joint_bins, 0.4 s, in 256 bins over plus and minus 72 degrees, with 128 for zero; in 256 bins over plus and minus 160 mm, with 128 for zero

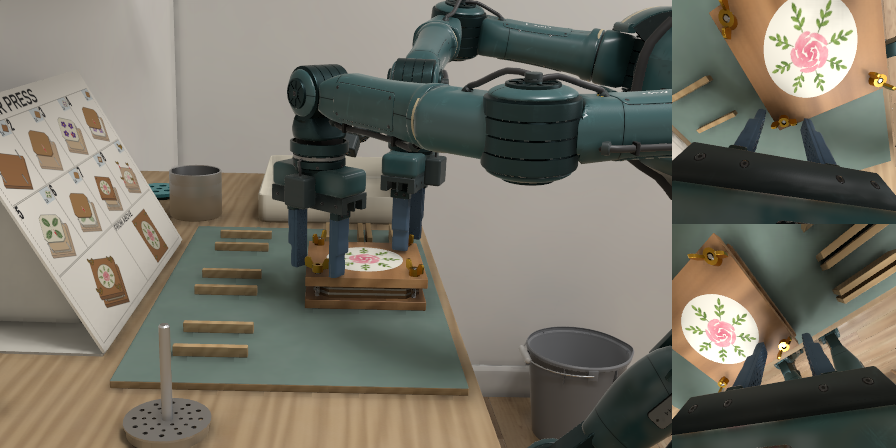R joints 100 24 -103 102 -84 79 99, 427 -56 66, 0 0 -100, -38 -92 0, 50. L joints 87 16 -87 69 -93 91 -75, 547 64 66, 0 0 -100, -78 63 0, 50. Torso joints 311. Base. Camera 530 1041 392, 0 -96 -27, -100 0 2

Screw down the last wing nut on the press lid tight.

126 128 130 128 127 129 43 116 127 128 129 128 127 128 213 116 128 128 128 128
